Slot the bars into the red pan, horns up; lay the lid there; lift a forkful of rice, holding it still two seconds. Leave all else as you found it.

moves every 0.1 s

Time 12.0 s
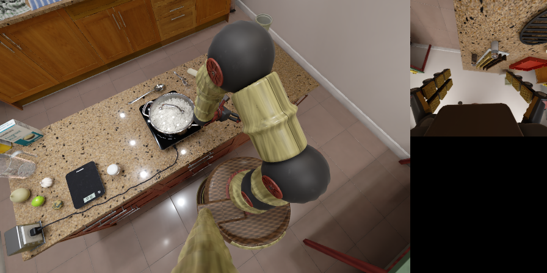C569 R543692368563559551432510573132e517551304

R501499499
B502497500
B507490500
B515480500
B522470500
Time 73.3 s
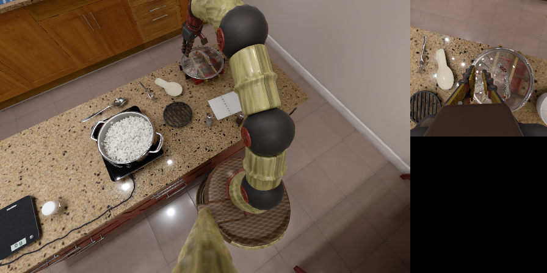C569 R475670444475595521567501574017e523564336

R453501476495503495500
R454502475495503495500
R454502475495503495500
R453501476495503495500
R453502476495503495500
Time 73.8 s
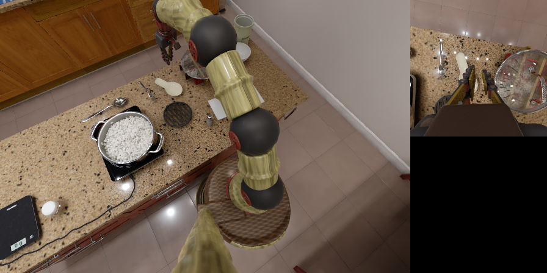C569 R449672432487598513572501570017e507568334

R452502476495503495500
R452502476495503495500
R453502476495503496500
R455503477495503496500
R459506478496503496500
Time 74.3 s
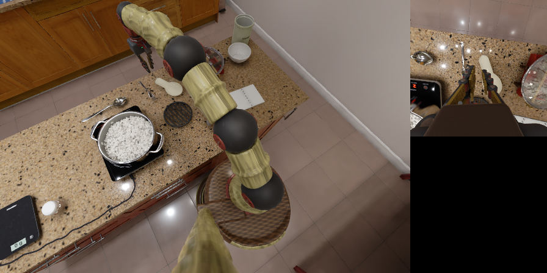C569 R423674420497600504576500565017e490580334

R465514481497502497500
R472522484497501498500
R481530489
R489535493
R494532494
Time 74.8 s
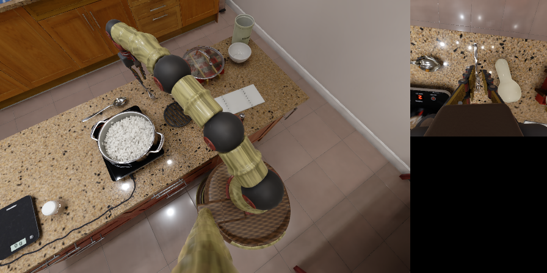C569 R411690414500600500577500564017e479595335

R496527496
R499518497
R501511498
R501502499
hold
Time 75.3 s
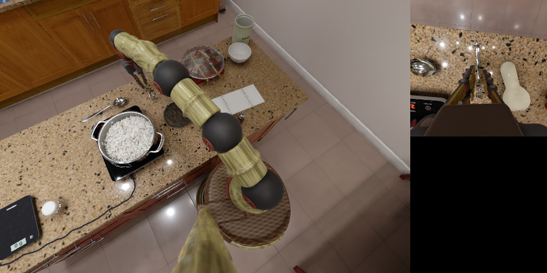C569 R410698413500600500577500564017e478600335

hold
R502498498
R502498498500501500500
R502500498
R502503499
R503509498
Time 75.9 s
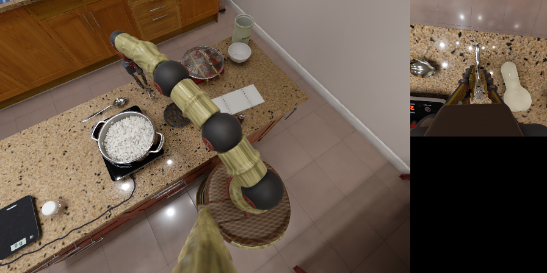C569 R410699413500600500577500563017e477600335

R503512498
R503515497
R502514498
R502512498
R502508498500500500483
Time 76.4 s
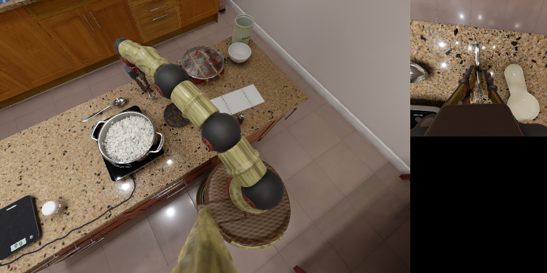C569 R410707413500600500577500563017e477604336

R502504498
R502501498
hold
hold
R501498499
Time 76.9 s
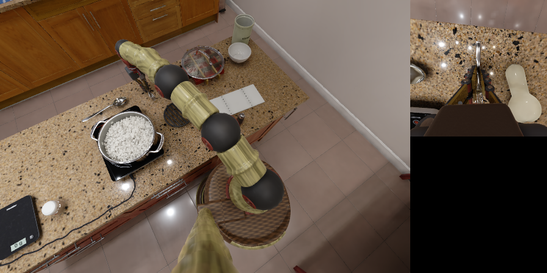C569 R410709413500600500577500563008e477605336

hold
hold
hold
R502495498
R502492498
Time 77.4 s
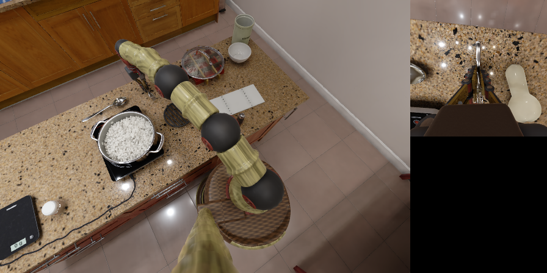C569 R410708413500600500577500563007e477605336

R502484498
R502476498
R502465498
R503459497
R502453497
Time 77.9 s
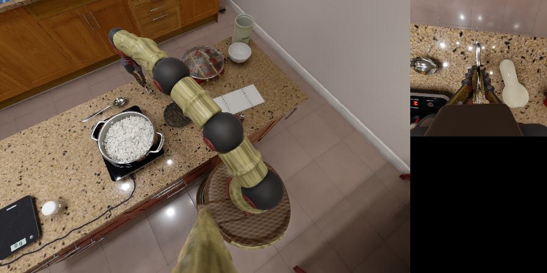C569 R411693412500600501577500564007e478597334

R502452496
R502452495500501500500
R502455493500502500500
R502461487502504501500
R502469480504506501500
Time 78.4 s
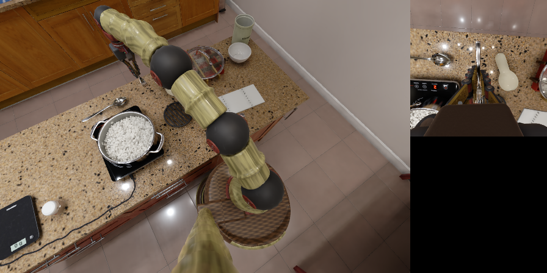C569 R411670408499600503580499560007e481583329

R502478471507509502500
R501485464509512502500
R502489460510513503500
R501491459510514503500
R502492459510514503500
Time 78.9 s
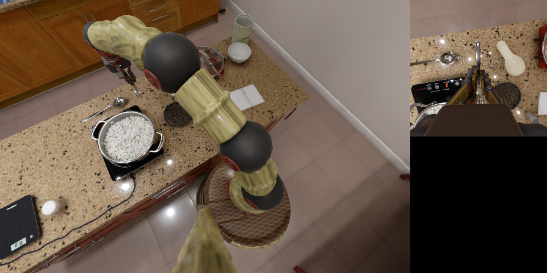C569 R410664390497598521592495539007e487561311

R502492460510514503500
R501491460510514504500
R501491459510514504500
R502491459510514503500
R502491459510514503500
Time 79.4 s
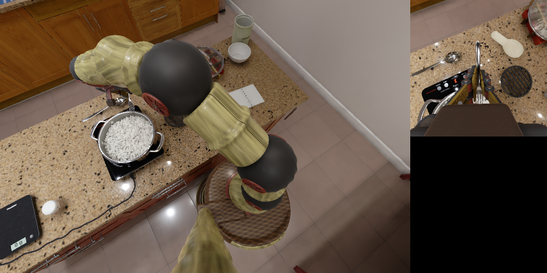C569 R410660369498591541599496513007e492549292

R501492460510514503500
R501494462510514503500
R501500468510512503500
R502507474510509502500
R501514482509505501500
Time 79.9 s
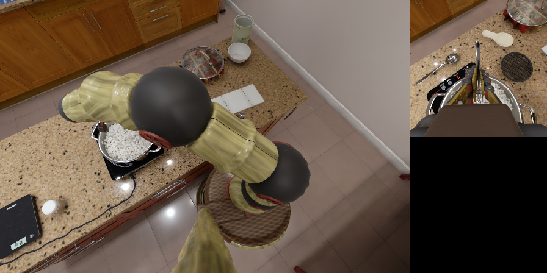C569 R410661353504582557600500493007e492549280

R501517488507502500500
R501514493505501500500
R502508496503500500500
R502502497
R502499498
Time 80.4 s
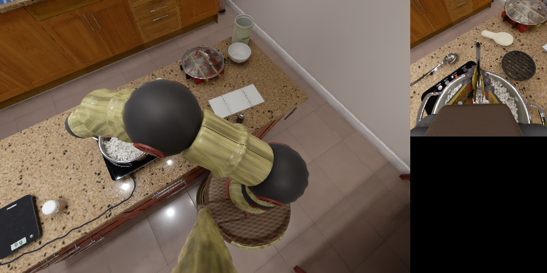C569 R410667349505577563600500492007e489552278

hold
hold
R501500498501500500500
R501503497
R501507495502501500500
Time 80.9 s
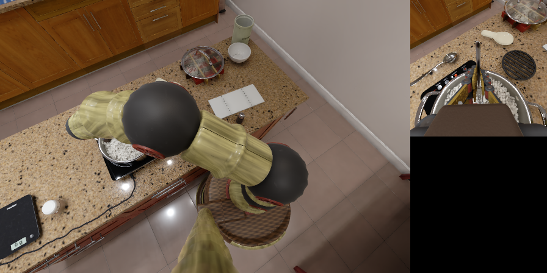C569 R410669349505577564600500491007e488553277

R501510493
R500512490501500500500
R500512488
R501512487
R501512487
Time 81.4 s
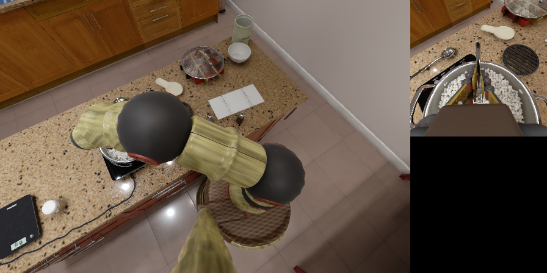C569 R410676343506576565600500491007e485556276

R500510486499500500500
R500508484498500500500
R500506482498500500500
R500504481497500500500
R500502481497500500500
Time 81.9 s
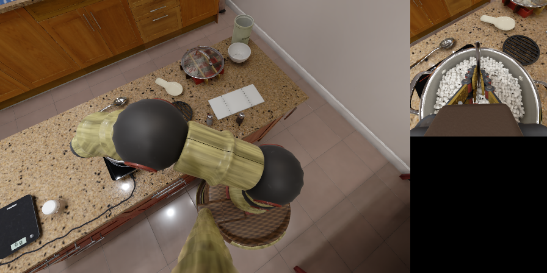C569 R409680335506579562600500491007e483557273

R500501480497500500500
R500502481496500501500
R500501484494500501500
R501501489490500501500
R501501493486500501500
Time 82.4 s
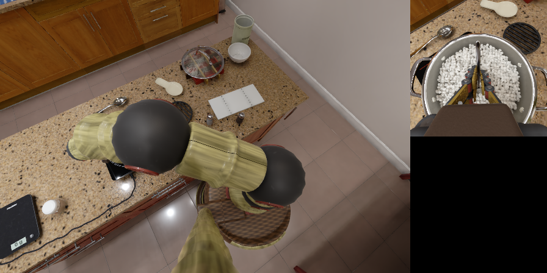C569 R408682327505586551600500491007e484555272

R501501499483500501500
R501499502482500501500
R502497504481500502500
R502494504481500502500
R502490504483500502500
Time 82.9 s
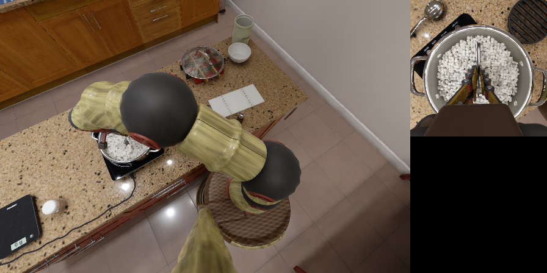C569 R408682328503597523600499491007e487552281

R501485504487500501500
R501480504492500501500
R502476503495500501500
R502474502
R502472503
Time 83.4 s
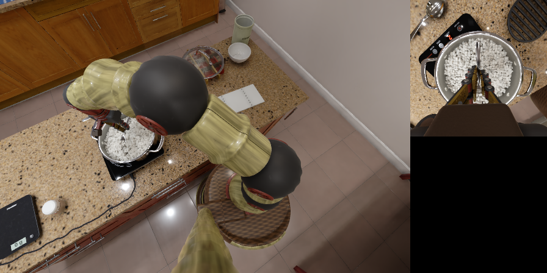C569 R408672330500600509600500492007e491549284

R502472504
R502472504
R501473503
R501472503
R502475502
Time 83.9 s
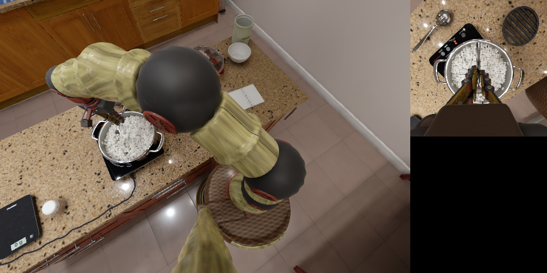C569 R408658332501600509600500492007e495545283

R502479501
R501485501
R501490500
R501494500
hold
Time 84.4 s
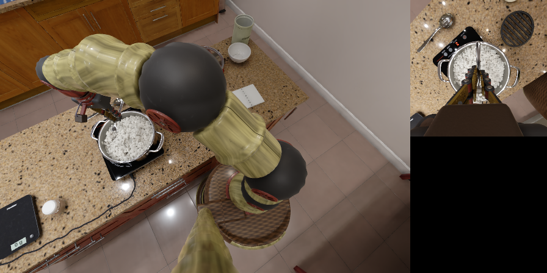C569 R408651333501600509600500492007e496543283

R502498499
hold
hold
hold
hold
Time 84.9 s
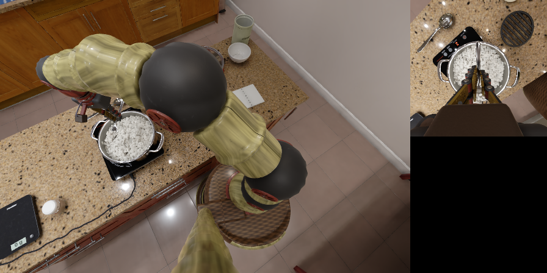C569 R409651333501600509600500492007e496543283

hold
hold
hold
hold
hold
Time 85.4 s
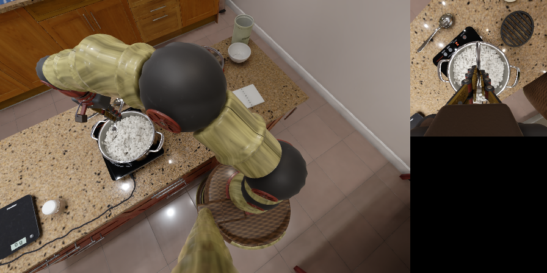C569 R409651333501600509600500492007e496543283

hold
hold
hold
hold
hold
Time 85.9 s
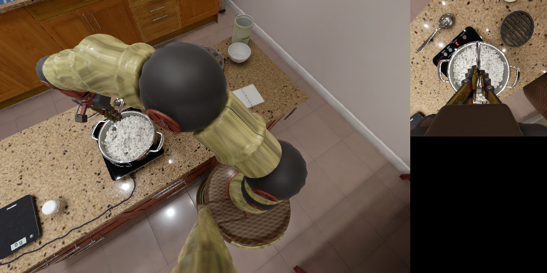C569 R409651333501600509600500492007e496543283

hold
hold
hold
hold
hold
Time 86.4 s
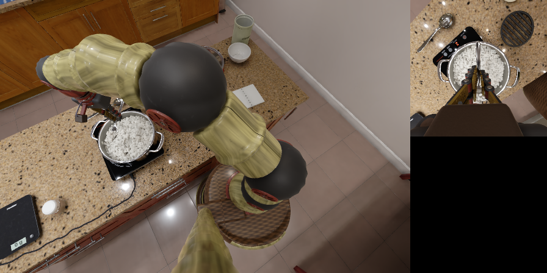C569 R409651333501600509600500492007e496543283

hold
hold
hold
hold
hold
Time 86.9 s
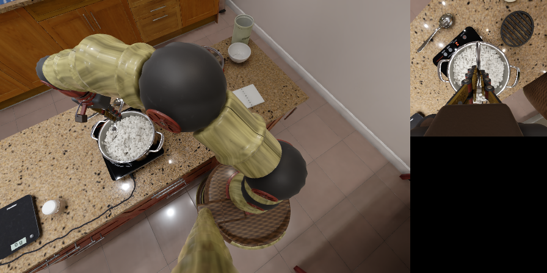C569 R409651333501600509600500492007e496543283

hold
R501500499501500498500
R500504498502499496500
R499509498504498492500
R497513497506497489500
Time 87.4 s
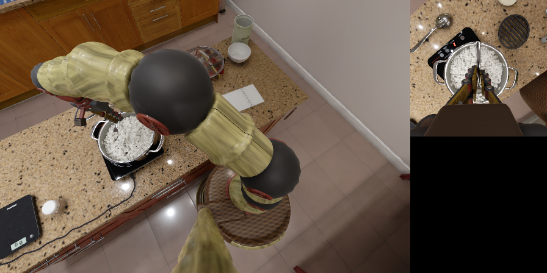C569 R408655333509599513599491493007e492545283

R497517497507496486500
R497519497507495485500
R497520497508494484500
R497520497508495484500
R497518496509495484500
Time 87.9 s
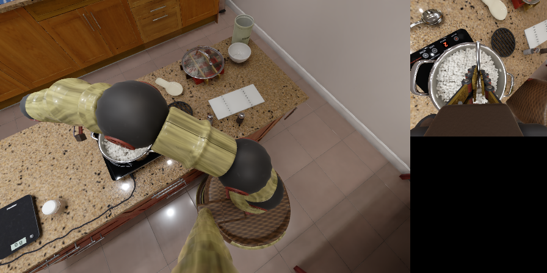C569 R406666332536589528593463499007e475558282

R497515496509495485500
R498512495511496486500
R498508495512497487500
R499505494513497488500
R499504494514497488500
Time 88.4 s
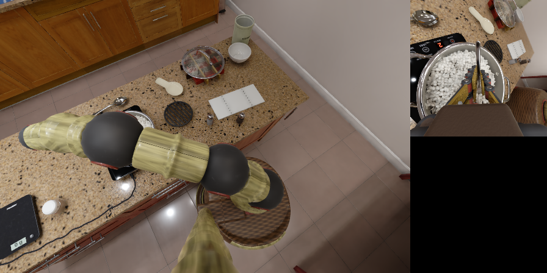C569 R404672330554569548581441494007e461573277

R499505494514498490500
R500507494513499491500
R501508496512499493500
R502509498510499494500
R503507502508499496500
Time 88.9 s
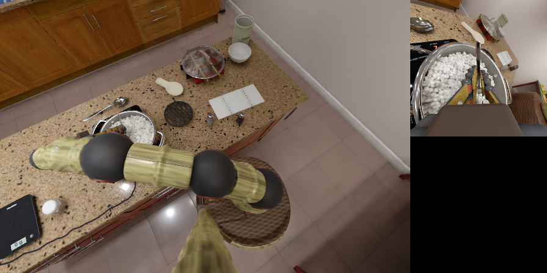C569 R404677329561549562572433482007e452587272

R504505506506500497500
R505501510
R505499514
R504495516
R504492515500499500500
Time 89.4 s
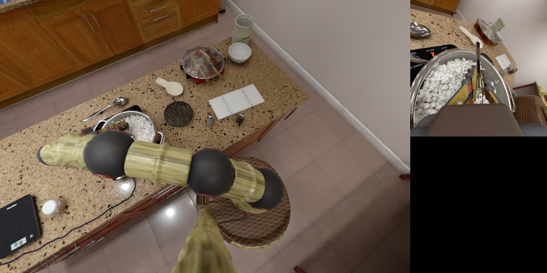C569 R405677335563546563570432480007e451590274

R503487512499499499500
R502483510
R500479507497500499500
R499478505495500498500
R497479502494500497500
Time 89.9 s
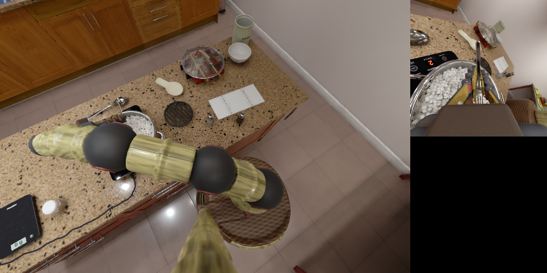C569 R404668340563548561569429484007e453586277

R497481499494500496500
R497486497495500497500
R498490497496500498500
hold
hold
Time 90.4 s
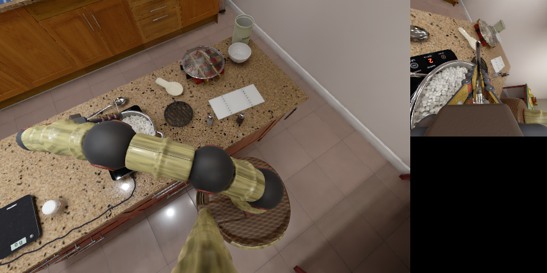C569 R403664339565549557566425490007e453585278

hold
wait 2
R501499497500500501500
R502501494501499502500
R502504489502499504500
R502506484502498505500
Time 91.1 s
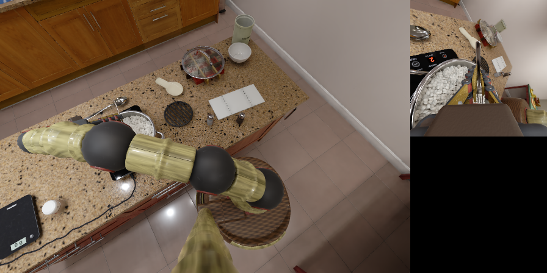C569 R403665337563550559568427489007e453584277

R502508481502497506500
R503510480502497506500
R502511481502498506500
R501511483502498506500
R500512487501499504500
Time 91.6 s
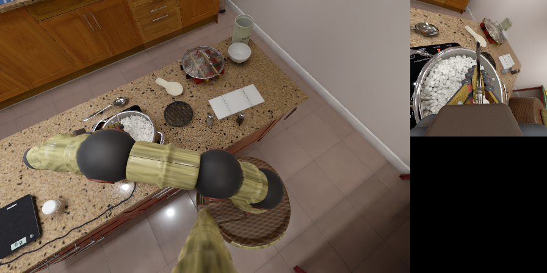C569 R403672328555554564576435490007e456580271

R500512489500499503500
R501512491499499502500
R501511493
R500509497500500501500
R500507501501500500500
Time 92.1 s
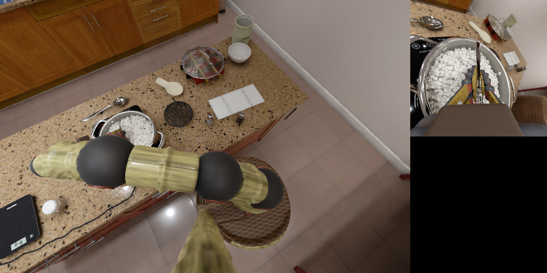C569 R402679324552556564578438491007e455582269

R499503506502501499500
R500500510503502499500
R500497513504502499500
R502495515504502498500
R504494515504502497500
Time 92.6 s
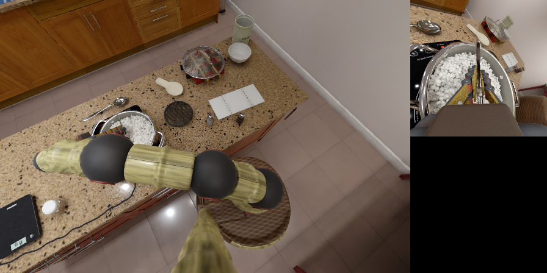C569 R402679330556551565576436485007e452587272

R506493514504503496500
R507492514503503495500
R507490514503503496500
R507488512502503496500
R506484510500502495500
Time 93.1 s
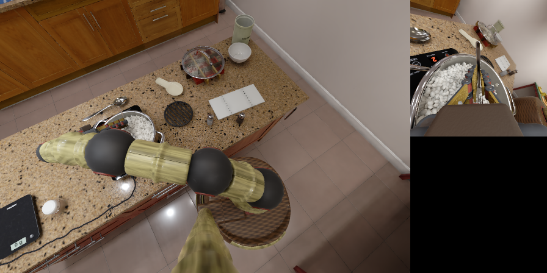C569 R404676338564544564569431478007e451591276

R503480507497502495500
R500479504495501496500
R498479500493500497500
R497481498493499497500
R498485497494500498500
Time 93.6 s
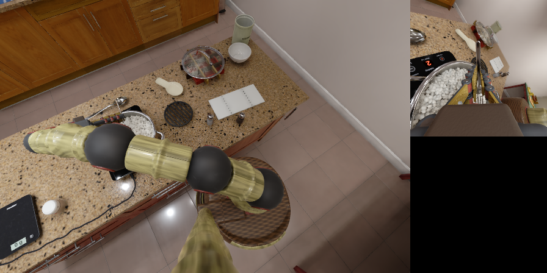C569 R403666340567545559564425484007e451588278

R499491498496500499500
R500495499
R501496499
hold
hold
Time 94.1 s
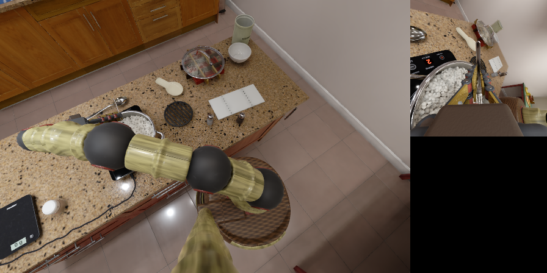C569 R403664339568547557563424487007e451588279

hold
hold
R504499498500499501500
R507501496500498503500
R511503494500497506500
R514504492500496509500
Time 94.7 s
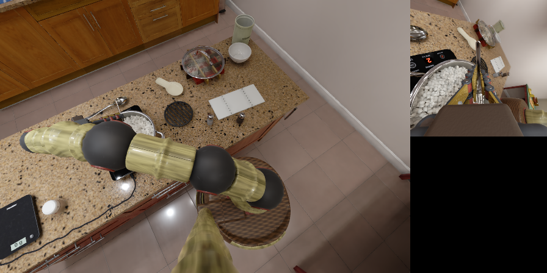C569 R405665339565548558566426488007e454583277

R517506490501495511500
R519508488501494512500
R519510488500494512500
R517510489499494511500
R513511491498495510500
